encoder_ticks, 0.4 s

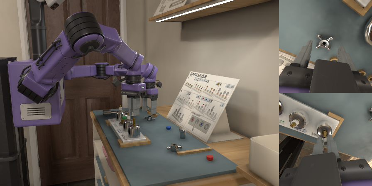R joints 140 42 48 119 -36 -85 45, 422 -162 138, 0 -1 -100, 63 -78 1, 14. L joints 90 30 91 83 -54 -111 -68, 560 118 69, -1 0 -100, -40 91 0, 65. Torso joints 720. Base. Camera 226 -1140 395, 22 96 -17, 98 -22 -1
3643,2523,2597,3407,1642,1080,2558,14,3071,2389,3079,2988,1439,787,1279,65,720,0,0,2048

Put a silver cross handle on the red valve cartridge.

3642,2523,2597,3406,1642,1083,2556,0,3048,2387,3091,2981,1408,797,1268,65,719,0,0,2048
